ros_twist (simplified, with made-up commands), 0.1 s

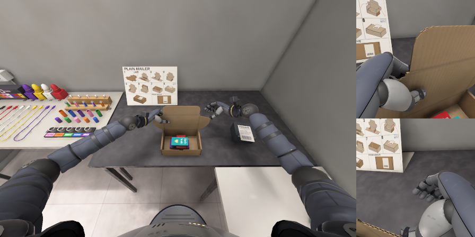R 626 -177 166, 0 74 -67, 100 0 0, 60, tips 15 9 124, 21 84 125, 4 84 125, -12 85 122, -27 87 109. L 576 58 155, 1 -74 -67, -98 13 -16, 0, tips 20 -41 124, 24 -54 125, 6 -50 125, -13 -47 122, -28 -49 110. Base. Head 0 48. Camera 127 1 673, 67 0 -74, 0 -100 0

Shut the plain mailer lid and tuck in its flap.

right_twist: {linear: {x: -0.092, y: 0.014, z: -0.004}, angular: {x: 0.00, y: 0.00, z: 0.00}}
right_gripper: {position: 0.060}
right_thumb: {thumb_x: 0.000, thumb_y: 0.000, thumb_z: 0.000}
right_index: {index_x: 0.000, index_y: 0.000, index_z: 0.000}
right_middle: {middle_x: 0.000, middle_y: 0.000, middle_z: 0.000}
right_ring: {ring_x: 0.000, ring_y: 0.000, ring_z: 0.000}
right_little: {little_x: 0.000, little_y: 0.000, little_z: 0.000}
left_twist: {linear: {x: 0.002, y: -0.003, z: -0.009}, angular: {x: 0.00, y: 0.00, z: 0.00}}
left_gripper: {position: 0.000}
left_thumb: {thumb_x: 0.000, thumb_y: 0.000, thumb_z: 0.000}
left_index: {index_x: 0.000, index_y: 0.000, index_z: 0.000}
left_middle: {middle_x: 0.000, middle_y: 0.000, middle_z: 0.000}
left_ring: {ring_x: 0.000, ring_y: 0.000, ring_z: 0.000}
left_little: {little_x: 0.000, little_y: 0.000, little_z: 0.000}
cmd_vel: {linear: {x: 0.000, y: 0.000}, angular: {z: 0.00}}
head: {pan: 0.00, tilt: 0.00}
